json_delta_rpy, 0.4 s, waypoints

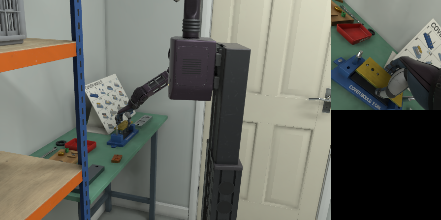R 360 -407 81, 0 1 -100, 97 -25 0, 45, tips 13 11 105, 18 68 105, 3 68 105, -10 68 102, -23 64 92. Base. Camera 122 1183 663, 1 -96 -30, -100 -2 4

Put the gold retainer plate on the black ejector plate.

{"arm": {"position": {"x": -0.3, "y": -0.1, "z": -13.7}, "grip": 0.38, "thumb": {"thumb_x": 0.2, "thumb_y": 21.3, "thumb_z": -4.0}, "index": {"index_x": 0.3, "index_y": -12.7, "index_z": -1.3}, "middle": {"middle_x": 0.5, "middle_y": -5.8, "middle_z": -1.1}, "ring": {"ring_x": 0.2, "ring_y": -4.1, "ring_z": -0.4}, "little": {"little_x": 0.1, "little_y": -0.1, "little_z": 0.0}}, "base": {"forward": 0.1, "left": 0.2, "turn_left": 0.0}}
